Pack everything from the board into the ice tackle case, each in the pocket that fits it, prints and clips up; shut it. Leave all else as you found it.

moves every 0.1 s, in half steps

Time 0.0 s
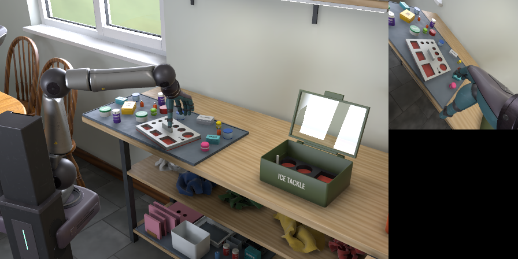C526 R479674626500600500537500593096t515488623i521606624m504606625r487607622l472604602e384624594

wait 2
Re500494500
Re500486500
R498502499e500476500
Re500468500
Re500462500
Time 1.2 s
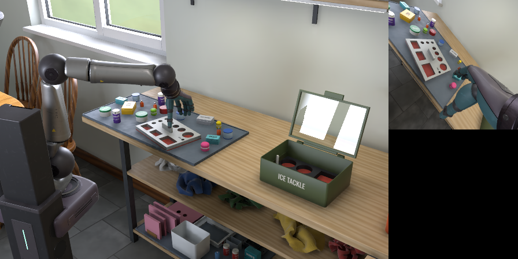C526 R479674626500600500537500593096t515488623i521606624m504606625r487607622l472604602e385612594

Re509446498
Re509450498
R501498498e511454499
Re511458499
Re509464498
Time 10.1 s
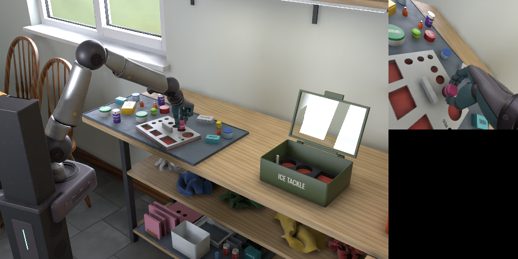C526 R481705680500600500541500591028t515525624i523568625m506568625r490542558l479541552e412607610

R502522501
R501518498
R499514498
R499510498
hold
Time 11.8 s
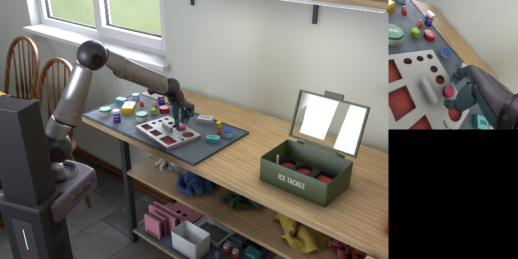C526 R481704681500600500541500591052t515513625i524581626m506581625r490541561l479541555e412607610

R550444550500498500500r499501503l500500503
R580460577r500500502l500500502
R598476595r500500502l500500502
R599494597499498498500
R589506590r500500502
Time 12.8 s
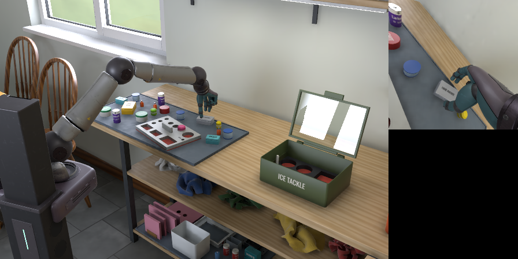C526 R507704706500600500539500592056t515511625i524582625m506582625r490540566l479539559e431627629

hold
hold
hold
R501516498
R502530499t500505500i500497500m500497500r500500499l500500499
R502538499t500504500r499500500l500499500
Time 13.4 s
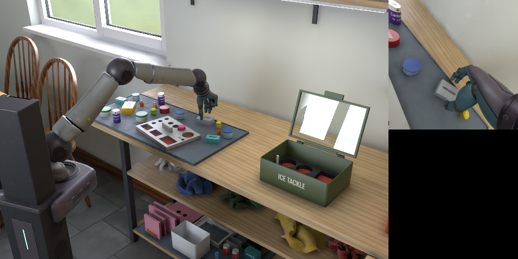C526 R507706706500600500539500592056t515511625i524582625m506582625r490540566l479539560e431628629

R502528499t500504500i500498500m500498500r500500499l500500499
R501516498t500503500i500496500m500496500r500500501l500500501
R499508498t500504500i500495500m500495500
R498504499t500504500i500495500
R498502499t500504500i500495500m500495500
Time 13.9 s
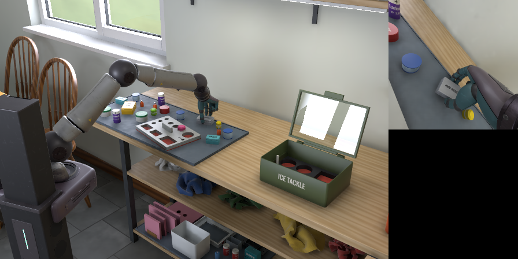C526 R508711706500600500539500592043t515517625i524576626m506576625r490540567l479539560e433630629

Rt500504500i500495500m500495500r500500499
R497496497t500501500i500499500m500499500
R497492497t500507499i500498499m500498499l500500499
R497486497t501513498i499495499m500496499r500500497l501500497
R497470497498502499500t501516497i499493499m500494498
R490452491498506499500r500500497
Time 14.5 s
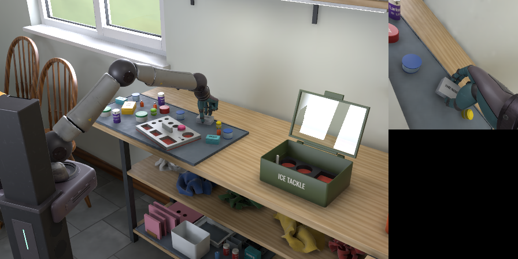C526 R507709705500600500540500592040t515519625i523574625m506574625r490540564l479539558e432629629

R470436466496516499500t501515497i499491499m500491498r500500497l501500497
R447428437494526500500r500500497
R423432405492532500500r500500497
R406444385490534499500m500492498r500500497l500500498
R397460374490532499500
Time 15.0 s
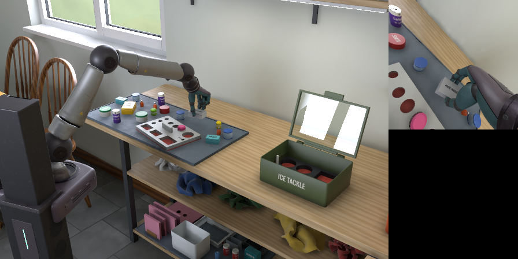C526 R497697693500600496554504584039t515519625i523573626m506573626r490540560l479539554e416613623

R393472371491532502500i500492498r500501497l500500498
R395482372491532502500
R399492375491532502500
R409506389489530501500r499501499l500501499
R423520405491530502500
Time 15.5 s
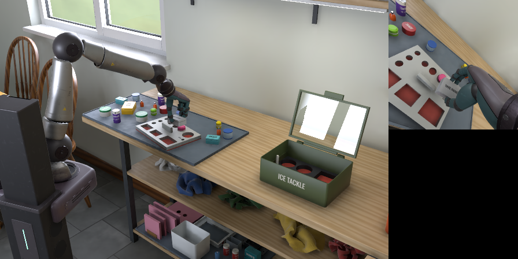C526 R476693667498600490572508569039t515519625i524573625m506573626r490540557l479540552e391600610

R445536432491526502500
R463544454494522500500r500502499l500501499
R482542476
R493534490
R499520496498502501500
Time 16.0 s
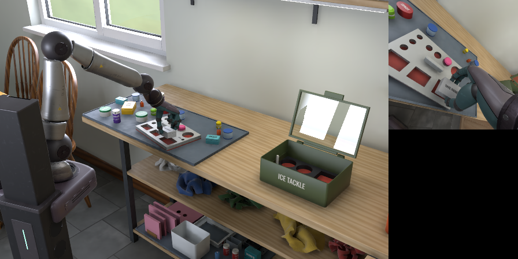C526 R468701657496599487581511558039t515519625i524573625m506573626r490543556l478541551e386598608

hold
hold
R498498499
hold
hold
R500508500
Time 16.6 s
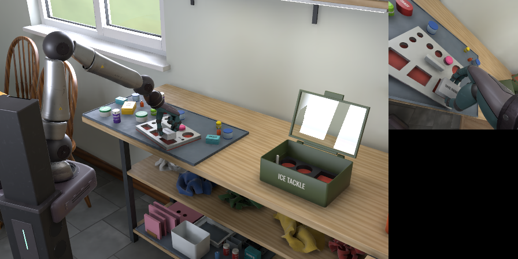C526 R468702657496599486581512558039t515519625i524573625m506573626r490543556l478541551e386598609

R502516501
R502520501
R501514502
R501510504
R500506508501500498500
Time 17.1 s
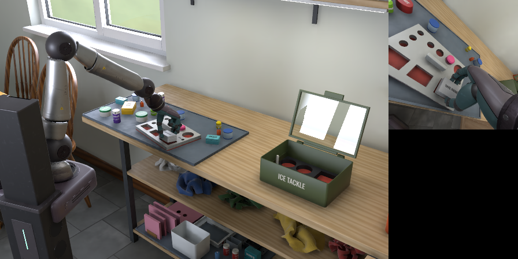C526 R468705658496599486581512558039t515519625i524573625m506573626r490543556l478541551e388599610

R498510506507500498500
R498512499514500496500
R496514491521500493500
R496512484523502492500
hold
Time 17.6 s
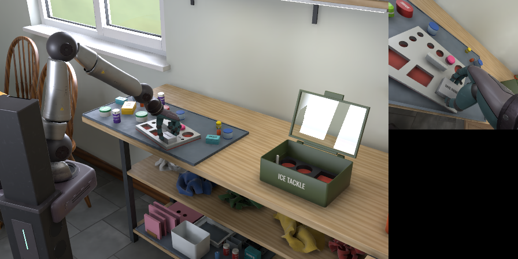C526 R468708658499600495581504558039t515519625i524573625m506573625r490543556l478541551e389599608

R498504491509502496500
hold
hold
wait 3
R501498498
hold
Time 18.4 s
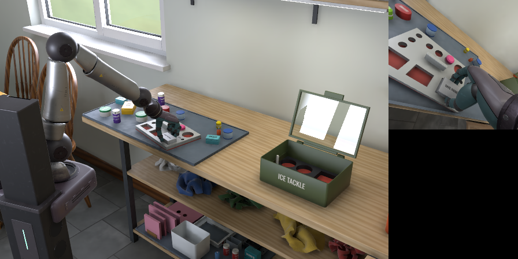C526 R468709658500600499582500558039t515519625i524573625m506573625r490543556l478541551e390599606

hold
R501500498t502512498i499494499m500494498
R501502498t501504500i500498500m500498500
Rt500499500i500501500m500501500
R499498498t499497500i500503500m500503500
